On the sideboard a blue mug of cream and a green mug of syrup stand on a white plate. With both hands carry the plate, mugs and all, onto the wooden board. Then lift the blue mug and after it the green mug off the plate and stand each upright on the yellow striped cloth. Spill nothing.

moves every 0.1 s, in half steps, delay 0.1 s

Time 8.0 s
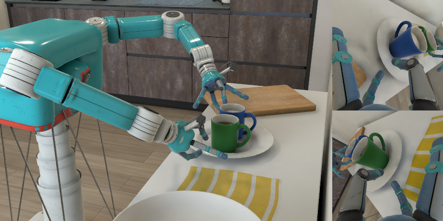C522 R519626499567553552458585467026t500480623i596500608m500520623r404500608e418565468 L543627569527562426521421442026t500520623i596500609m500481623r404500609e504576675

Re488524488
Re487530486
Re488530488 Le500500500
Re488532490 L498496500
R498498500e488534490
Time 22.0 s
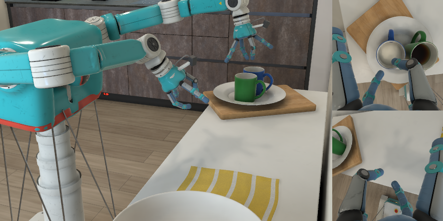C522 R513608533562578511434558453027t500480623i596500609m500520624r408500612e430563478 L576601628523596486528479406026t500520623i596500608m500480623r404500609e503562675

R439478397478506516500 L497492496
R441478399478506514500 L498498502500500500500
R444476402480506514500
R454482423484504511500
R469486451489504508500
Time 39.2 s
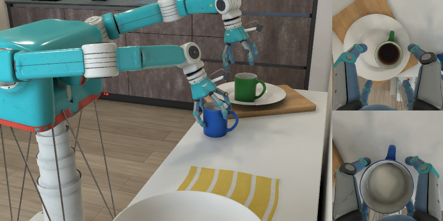C522 R535627550543589486419532451087t500450623i552500623m500551623r448500623e452571516 L564600606524597491538482409106t500560624i560500623m500440623r440500623e503558664

Rt500503500i489500500m500488500r499500500
Rt500503500i489500500m500501500r499500500
Rt500499500i493500499m500491499r510500499
Rt500513498i478500494m500473494r531500494
Rt500526495i463500486m500457485r545500486
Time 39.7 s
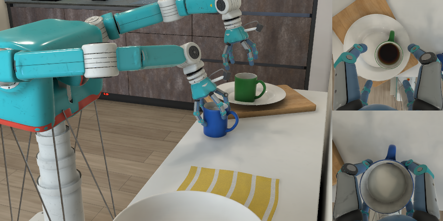C522 R535627550543589486419532451081t500453623i541500623m500547623r451500623e452571516 L564600606524597491538482409106t500560624i560500623m500440623r440500623e503558664

Rt500529493i459500482m500454482r547500483
Rt500526494
R500494502t500525494
R498488502
R498482502
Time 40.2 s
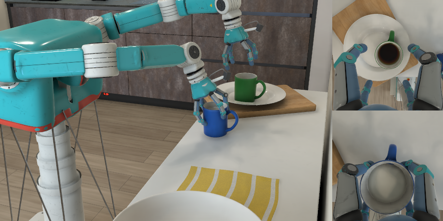C522 R535627550543589486419531451075t500457622i540500623m500545623r453500623e452571516 L564600606524597491538482409106t500560624i560500623m500440623r440500623e503558664

R498472500
R494464501
R494458503
R494464501
R496476501
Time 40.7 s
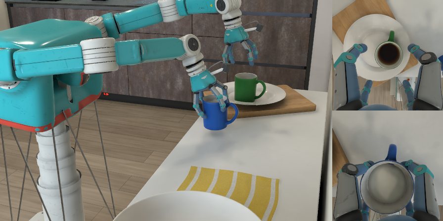C522 R534620550543589486419532451075t500457622i540500623m500545623r453500623e451567516 L564600606524597491538482409106t500560624i560500623m500440623r440500623e503558664

hold
hold
hold
hold
hold
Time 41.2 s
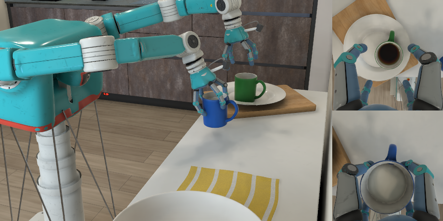C522 R534618550543589486419532451075t500457622i540500623m500545623r453500623e451566516 L564600606524597491538482409106t500560624i560500623m500440623r440500623e503558664

hold
hold
Ri460501483m499455482r546501483
Ri460501483m499455482r546501483
Ri460501483m499455482r546501483
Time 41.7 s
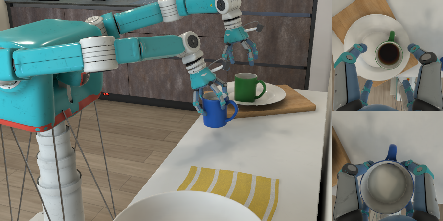C522 R534618550543589486419532451075t500457622i540500623m500545623r453500623e451566516 L564600606524597491538482409106t500560624i560500623m500440623r440500623e503558664

R496492499i460501483m499455482r546501483
R494488489i460501483m498455482r546501483
R492484475i460501483m498455482r546501483
R486482456502502500500i460501483m498455482r546501483
R481484436i460501483m498455482r546501483
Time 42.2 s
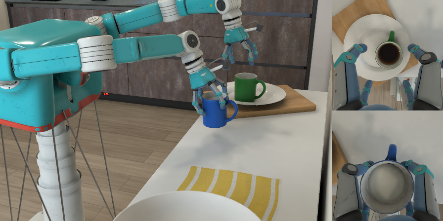C522 R533617546543589486419532451075t500457622i540500623m500545623r453500623e451565513 L564600606524597491538482409106t500560624i560500623m500440623r440500623e503558664

R478486419500502500500i460501483m498455482r546501483
R475490405500504502500i460501483m498455482r546501483
R474492397i460501483m498455482r546501483
R473494393500502500500i460501483m498455482r546501483
R471494395500504500500i460501483m498455482r546501483
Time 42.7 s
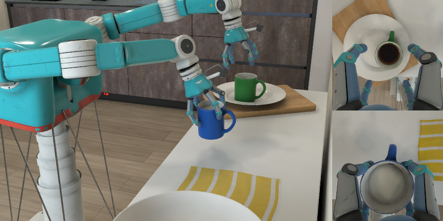C522 R527616521542590486417532453075t500457622i540500623m500545623r453500623e443564495 L565600606524597491538482409106t500560624i560500623m500440623r440500623e503558664

R471494395500504502500i460501482m498455481r546501483
R473494393500504502500i460501482m498455481r546501483e454498447
R473494393i460502483m498455482r546501483e457500453
R471494393500504502500i460502483m498455482r546502483e456502457
R471496395i460502483m498455482r546502483e459504463
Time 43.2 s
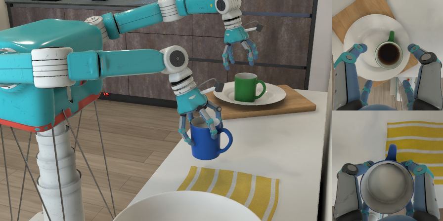C522 R521616491541590485416531456075t500457622i540500623m500545623r453500623e431564478 L564600606524597491538482409106t500560624i560500623m500440623r440500623e503558664

R473492393500504500500i460502482m498455481r546502483
R472496399498504500500i460502482m498455481r546502483
R475500405i460502483m498455482r546502483
R478508419500502500500i460502483m497455482r546502483
R483516436i460502483m497455482r546502483
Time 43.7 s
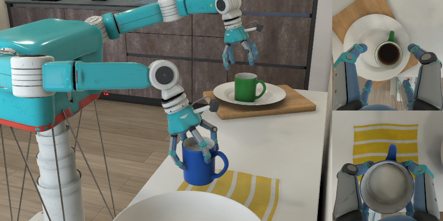C522 R514617463539590484414530459075t500457622i540500623m500545623r453500623e421566470 L564600606524597491538482409106t500560624i560500623m500440623r440500623e503558664

R486522456500502500500i460502482m497455481r546502483
R491524473i460502482m497455481r546502483
R494520487i460502482m497455481r546502483
R495514497i460502483m497455482r546502483
R498508500i460502483m497455482r546502483
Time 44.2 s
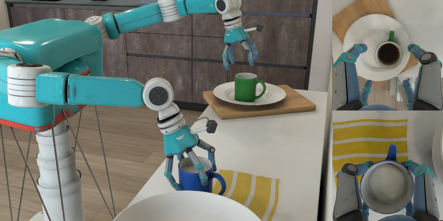C522 R512625454539591484414530460075t500457622i540500623m500545623r453500623e419571468 L564600606524597491538482409106t500560624i560500623m500440623r440500623e503558664

R498502500i460502483m497455482r546502483
R496498501i460502483m497455482r546502483
Ri460502483m497455482r546502483
Ri460502483m497455482r546502483
Ri460502483m497455482r546502483
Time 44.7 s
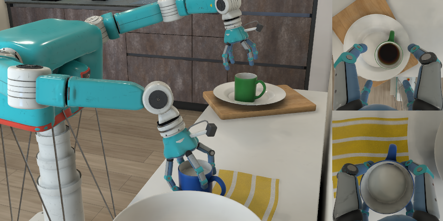C522 R512627454539591484414530460075t500457622i540500623m500545623r453500623e419572467 L564600606524597491538482409106t500560624i560500623m500440623r440500623e503558664

Ri460502483m497455482r546502483
R498500500t500515498i474502493m498470493r530502494 Lt500498500i496500501m500503501r503500501
R498498500t500503500i495500500m500495500r505500500 Lt500494500i490500501m500509501r509500501
Rt500499500i501500500m500501500r499500500 Lt500499500i497500500m500502500r502500500
Rt500498500i502500500m500502500r498500500 Li502500499m500498499r498500499
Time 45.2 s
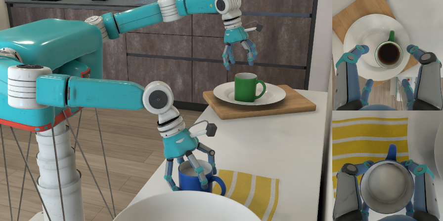C522 R512627454539591484414530460078t500455622i541500623m500546623r451500623e419572467 L564600606524597491538482409098t500556624i554500624m500445624r445500624e503558664

Rt500497500i503500500m500503500r497500500 Lr496500499
Rt500495500i508500500m500505500r495500500
Rt500485500i518500500m500513500r487500500 Li502500500m500499500
Rt500483500r489500500
Rt500490500r494500500
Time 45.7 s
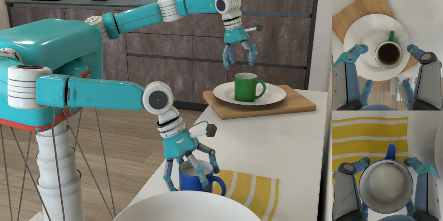C522 R512627453539591484414530460099t500443623i554500624m500556623r442500623e419572467 L564600606524597491538482409103t500558624i558500623m500441623r442500623e503558664

Rt500498500
Rt500502501
Rt500502500
Rt500501500
hold
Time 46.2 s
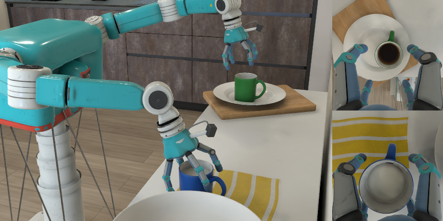C522 R512627454539591484414530460109t500439623i561500623m500561623r439500623e419572467 L564600606524597491538482409103t500558624i559500623m500441623r442500623e503558664

hold
hold
hold
R498494502
hold
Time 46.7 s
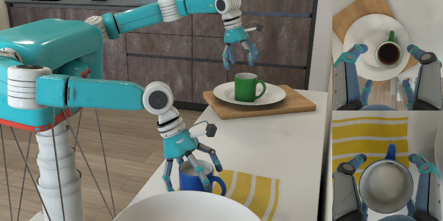C522 R512627454539591484414530460109t500439623i561500623m500561623r439500623e419572467 L564600606524597491538482409103t500558624i559500623m500441623r442500623e503558664

R500494500
R500490500
R498482500
R496468501
R494450503
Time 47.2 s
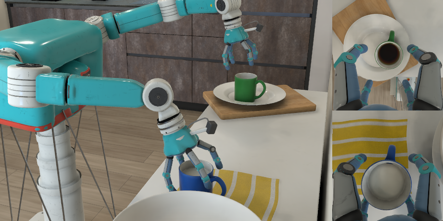C522 R512624454539591484414530460109t500439623i561500623m500561623r439500623e419571467 L564600606524597491538482409103t500558624i559500623m500441623r442500623e503558664

R489438508
R480428516
R473428529500498500500 L500500500
R467440553500496498500 L504510497
R466454573499494496500 L511522494
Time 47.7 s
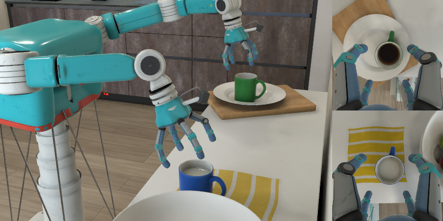C522 R507607459540590484414530459109t500439623i561500623m500561623r439500623e414563466 L565601606524597491538482409103t500558624i559500623m500441623r442500623e503558664

R469468589499492496500e468470493 L517534491
R471478601499490496500 L516542489
R472484606499488494500 L513544494
R473488600499490494500 L508542497
R474492592499490496500 L502538498
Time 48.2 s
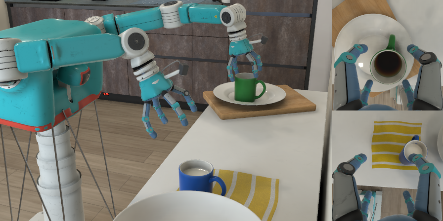C522 R499601484546588486420534451109t500439623i561500623m500561623r439500623e407556464 L569612604524597491538482409103t500558624i559500623m500441623r442500623e504564660

R477500577500492498500 L500532500
R485506555500494498500 L498520500
R491506532 L498510498
R495502515 L498502500
hold
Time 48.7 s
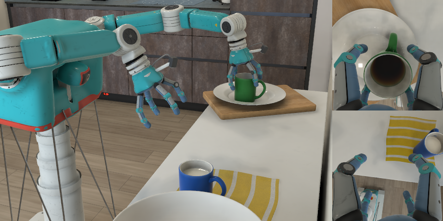C522 R495602500548587488423535446109t500439623i561500623m500561623r439500623e409555465 L569619604524597491538482409103t500558624i559500623m500441623r442500623e505568660

hold
hold
Lt500493499i493500500m500507500r507500500
Lt500488499i487500500m500512500r512500500
Lt500489500i487500500m500512500r512500500
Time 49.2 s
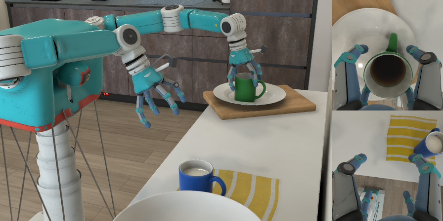C522 R495602500548587488423535446109t500439623i561500623m500561623r439500623e409555466 L569619604524597491538482409096t500554623i555500623m500445623r445500623e505568660

Lt500493500i488500500m500512500r512500500
Li488500500m500512500r512500500
Lt500497500i495500500m500501500r499500500
Lt500495500i501500500m500499500
Li501500500
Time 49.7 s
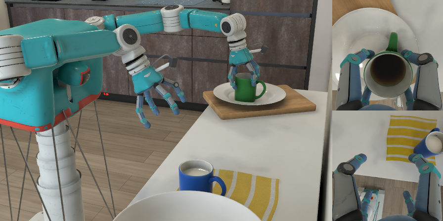C522 R495602500548587488423535446109t500439623i561500623m500561623r439500623e409555466 L569619604524597491538482409076t500544623i543500623m500454623r452500623e505568660

Lt500492499i486500498m500515498r515500499
Lt500481496i469500491m500533492r532500493
Lt500470489i456500480m500547481r546500483
Lt500469489i456500480m500546480r546500482
hold
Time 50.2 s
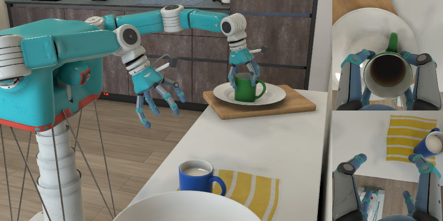C522 R495602500548587488423535446109t500439623i561500623m500561623r439500623e409555466 L569619604524597491538482409071t500541623i541500623m500456623r454500623e505568660

L498494500
L498490500
L498484500
L498474500
L496462501
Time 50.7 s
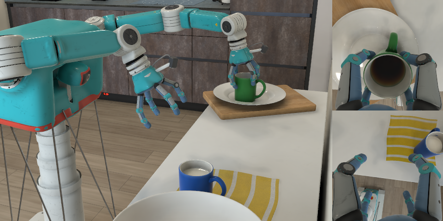C522 R495602500548587488423535446109t500439623i561500623m500561623r439500623e409555466 L569618604524597491538482409071t500541622i540500623m500456623r455500623e505568660

L492456503
L492462503
L496472501
Li457499480m500546480r545499482
R498498500 Li457499480r545499482
